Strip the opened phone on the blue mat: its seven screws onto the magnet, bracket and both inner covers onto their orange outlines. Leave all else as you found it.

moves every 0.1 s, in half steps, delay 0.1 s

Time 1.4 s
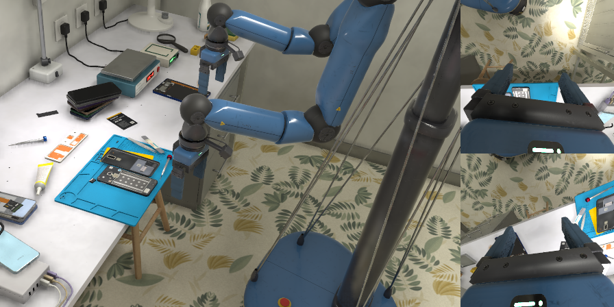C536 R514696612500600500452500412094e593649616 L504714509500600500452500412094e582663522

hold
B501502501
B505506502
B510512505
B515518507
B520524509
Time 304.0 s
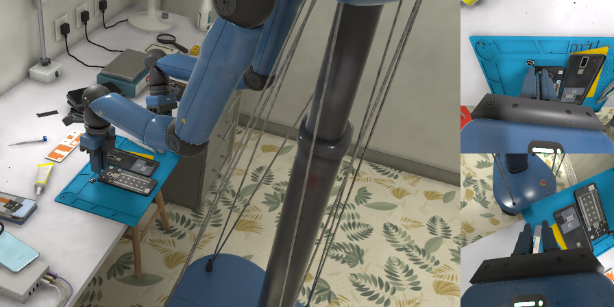C536 R483728581522588458448474419022e545664581 L440734541500600500545500589012e501661491

hold
L500502500500498500500
hold
hold
hold
L500502500500474500500
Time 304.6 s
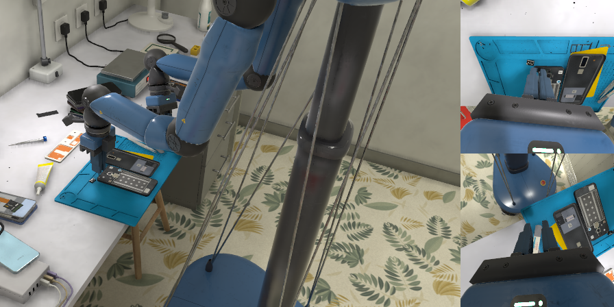C536 R483728581522588458448474419022e545664581 L440734541500600500545500589006e501661491

L500502500500430500500
L500502500500400500500
L500502500500390500500
L500502500500388500500
L500502500500386500500
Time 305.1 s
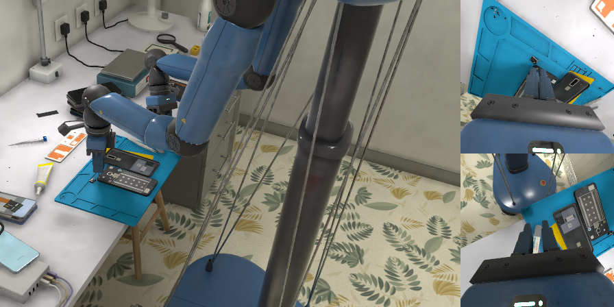C536 R483728581522588458448474419022e545664581 L440734540500600500483500598006e501661491

L500502500500386500500
L500502500500388500500
L500502500500388500500
L500502500500388500500
L500502500500388500500
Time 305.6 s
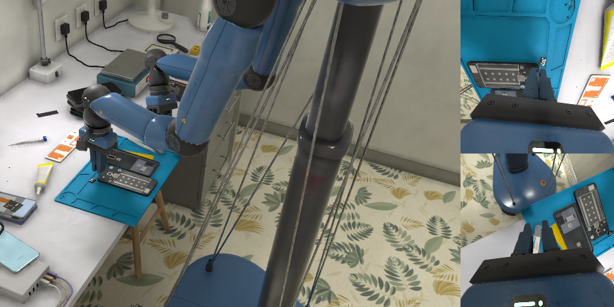C536 R483728581522588458448474419022e545664581 L440734540500600500406500534006e501661491

L500502500500388500500
L500502500500388500500
L500502500500386500500
L500502500500386500500
L500502500500388500500
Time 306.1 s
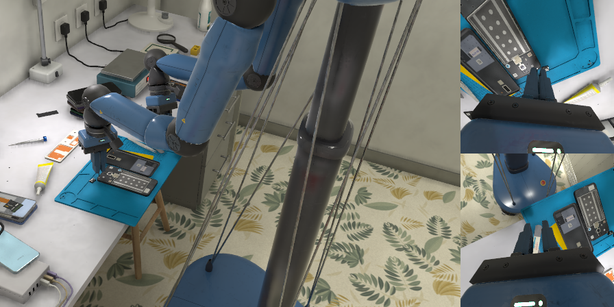C536 R483728581522588458448474419022e545664581 L440734540500600500423500436006e501661491

L500502500500388500500
L500502500500388500500
L500502500500388500500
L500502500500388500500
L500502500500388500500
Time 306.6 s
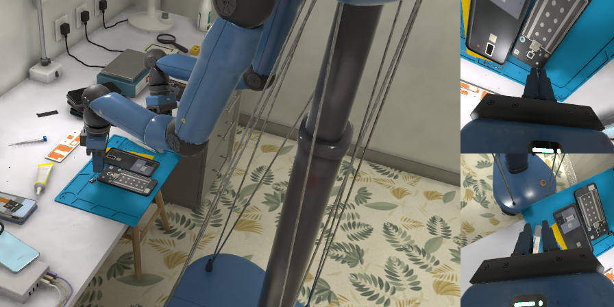C536 R483728581522588458448474419022e545664581 L440734541500600500517500401006e501661491

L500500500500388500500
L500500500500386500500
L500500500500388500500
L500500500500390500500
L502500500500390500500
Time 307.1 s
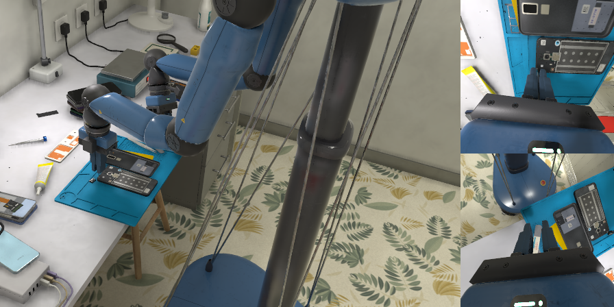C536 R483728581522588458448474419022e545664581 L440734541500600500597500476006e500661491

L502502500500390500500
L500502500500390500500
L500502500500416500500
L500500500500460500500
hold
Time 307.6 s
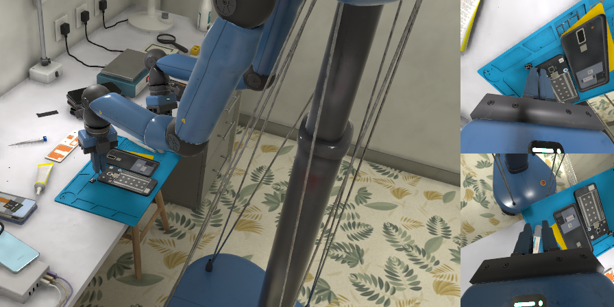C536 R483728581522588458448474419022e545664581 L440734541500600500581499559006e501661491

L500500500500498500500
hold
hold
hold
L500498500
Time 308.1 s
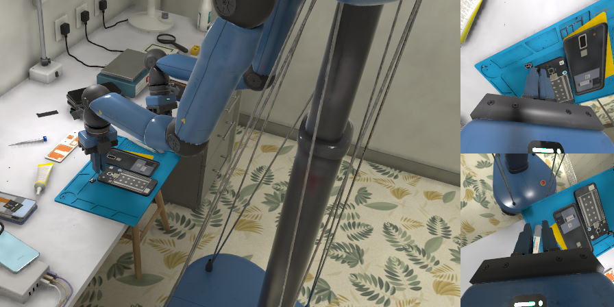C536 R483728581522588458448474419022e545664581 L440734541500600500578499563006e501661491

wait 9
L500500500
hold
hold
hold
hold
hold
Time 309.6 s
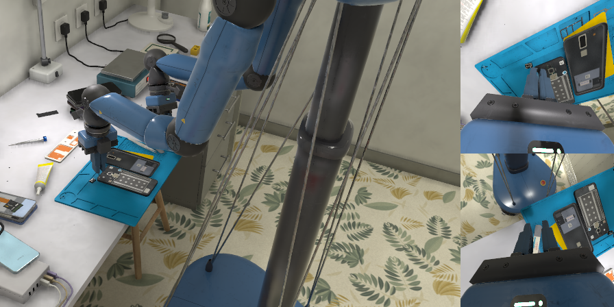C536 R483728581522588458448474419022e545664581 L440734541500600500578499562006e501661491

hold
hold
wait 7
L500498500
R502492498e502492500 L500492500e502492500
R502488498e502488500 L500488500e502488500
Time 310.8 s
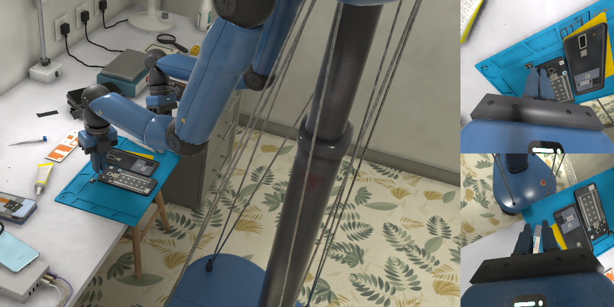C536 R483728581522588458448474419022e545664581 L440733541500600500578499562006e501661491

R500494500
hold
hold
hold
L495494488500506500500
L491492481500510500500
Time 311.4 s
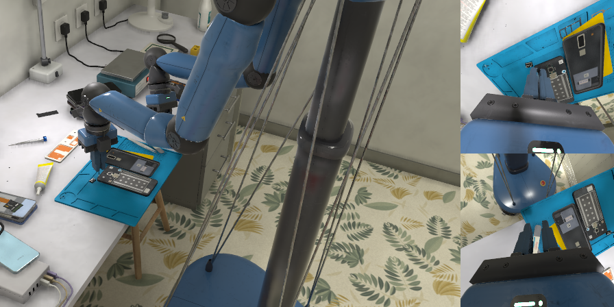C536 R483727581522588458448474419022e545663581 L440732541500600500578499562006e501660491

L491498482500508500500
L493504486
L498504494500502500500
L500500498
hold
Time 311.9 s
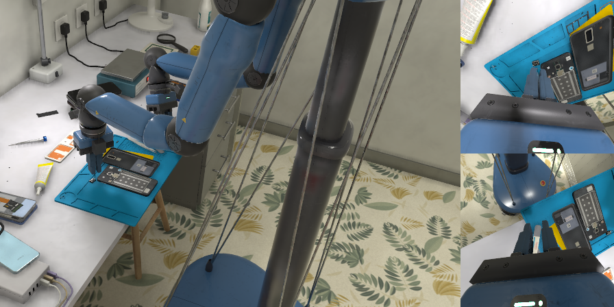C536 R483727581522588458448474419022e545663581 L438732537500600501582499558006e501660490

hold
hold
L492502502
L484504503
L486504503
L490506503500500502500
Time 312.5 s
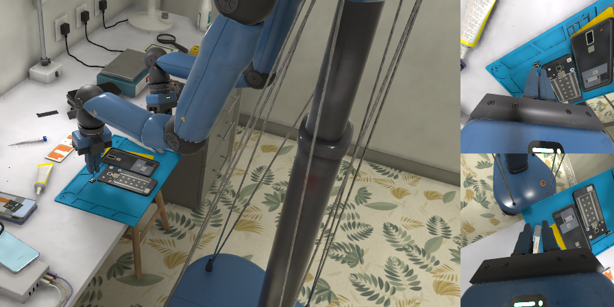C536 R483727581522588458448474419022e545663581 L436732537501600500582499558006e499659490

L494506502
L500506500
hold
L500502500
L500502500
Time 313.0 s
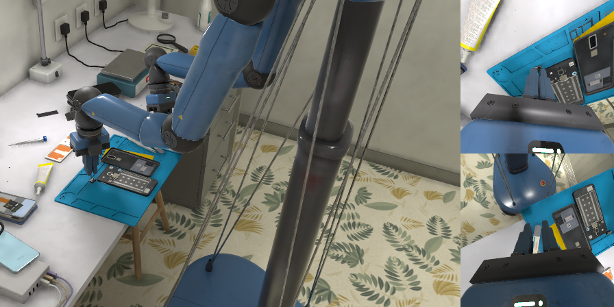C536 R483727581522588458448474419022e545663581 L435734538500600500582500558006e498659491

L500502500
hold
hold
hold
hold
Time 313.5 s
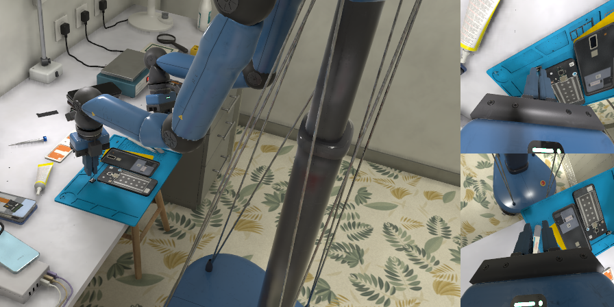C536 R483727581522588458448474419022e545663581 L435734538500600500582500558006e498659491

hold
L500496500
L500494500
L500490500500504500500
L504486500500524500500
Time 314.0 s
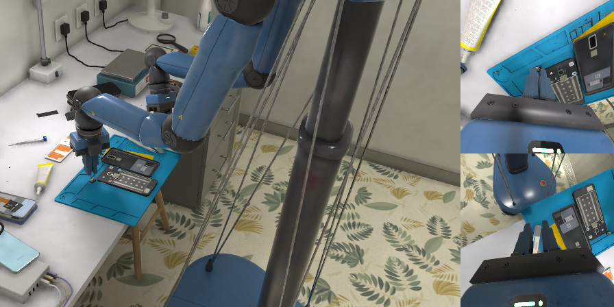C536 R483727581522588458448474419022e545663581 L435734538500600500582500558006e498659491

L506484502498550500500
L508490504498574500500
L508494506500592500500
L510498505500600498500
L510500505500602498500
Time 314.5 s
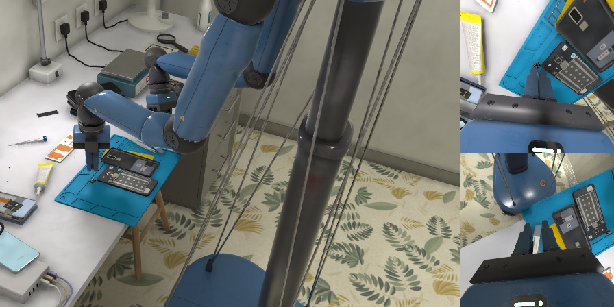C536 R483727581522588458448474419022e545663581 L436731538500600500600500508006e500659491

L510500505500602500500
L510498505502602500500
L510498503500602500500
L512500503500602500500
L512502505500602500500
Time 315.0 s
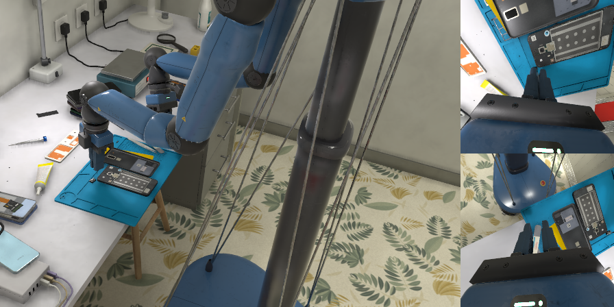C536 R483727581522588458448474419022e545663581 L439731540500600500562500422006e501660490

L510500505500602500500
L510500505500602500500
L510500503500602500500
L510500503500602500500
L510498505500602500500
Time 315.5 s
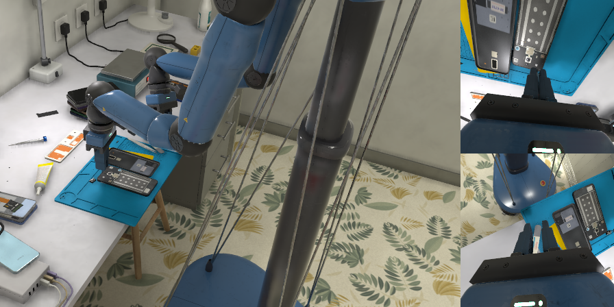C536 R483727581522588458448474419022e545663581 L442731541500600500470500404006e503660490

L512498505500602500500
L512500505500602500500
L510502503500602500500
L510500503500602500500
L510500505500602500500
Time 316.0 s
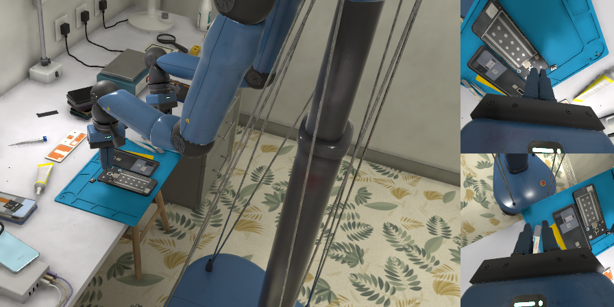C536 R483727581522588458448474419022e545663581 L445731542500600500404500471006e504661489

L510500505500602500500
L510500505500602500500
L510498505500602500500
L510498505500602500500
L510500505500602500500
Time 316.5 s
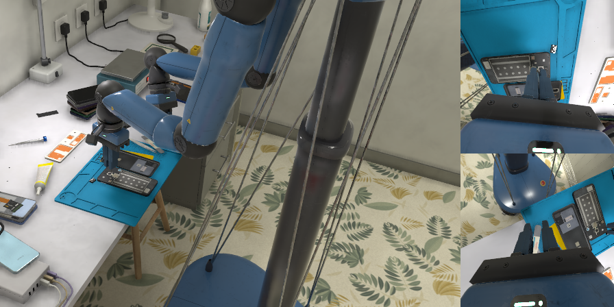C536 R483727581522588458448474419022e545663581 L448731544500600500428500570006e505661489

L510500503500602500500
L510500503500602500500
L510500503500598500500
L510502503500590500500
L508502504500578500500
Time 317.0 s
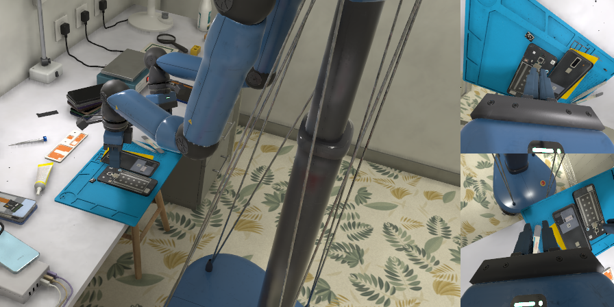C536 R483727581522588458448474419022e545663581 L451731545500600500506500600006e506661489

L506502504500562500500
L506506502502542500500
L504510500502524500500
L502506500500510500500
hold
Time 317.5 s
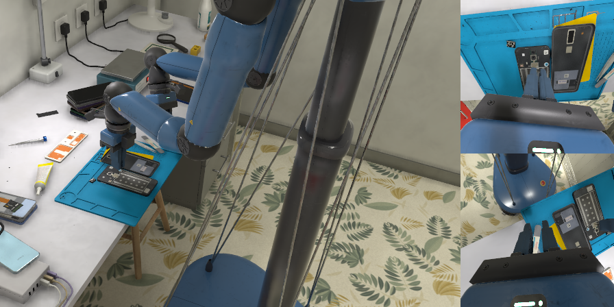C536 R483727581522588458448474419022e545663581 L452733545500600500555500584006e507661488

hold
hold
L500502500
L498504502
L498504502
L500502500
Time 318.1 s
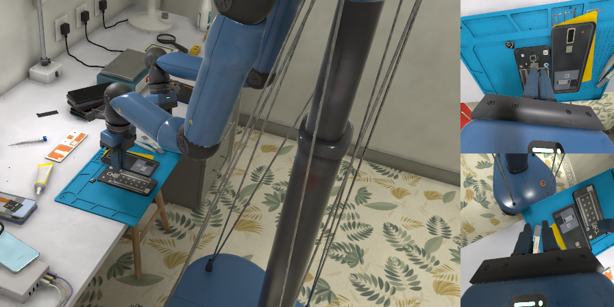C536 R483727581522588458448474419022e545663581 L452734546500600500555500583006e507661489

L502502500
L500502500
hold
hold
hold
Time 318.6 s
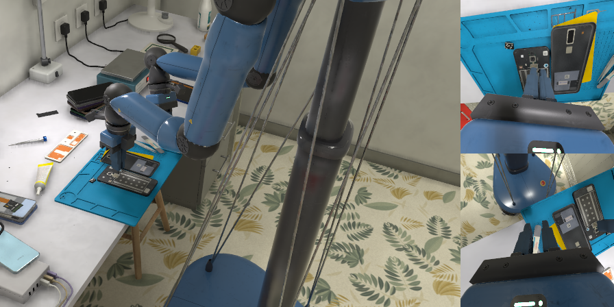C536 R483727581522588458448474419022e545663581 L452734546500600500555500583006e507661489

hold
L500502498500454500500
L500502498500408500500
L500502498500392500500
L500500500500390500500
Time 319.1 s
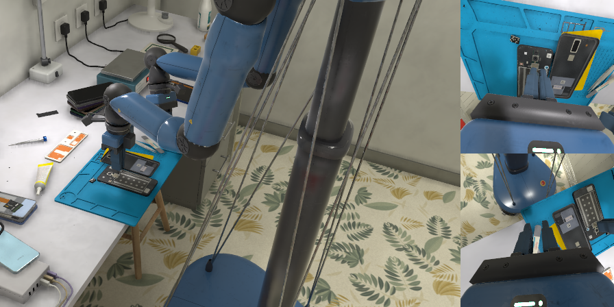C536 R483727581522588458448474419022e545663581 L452734546500600500525500597006e507661489

L502500500500390500500
L502500500500390500500
L502500500500390498500
L500500500500390498500
L500500500500390500500
